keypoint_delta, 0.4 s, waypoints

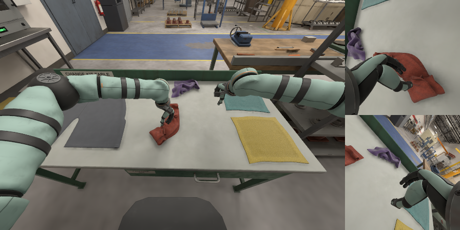R 225 383 436, 0 100 9, 0 -9 100, 44, tips 12 11 104, 18 68 105, 3 68 105. L -37 471 352, -30 88 -36, -59 -47 -66, 31, tips 13 -17 104, 17 -61 105, 3 -62 105. Base. Head 0 42. Camera 749, 0 76 65, 100 0 0

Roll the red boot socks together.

R500500500500500495500500504t500500500i500500500m500499500 L438490434555550577581506581t500502500i500499500m500499500 B500500500 E499500
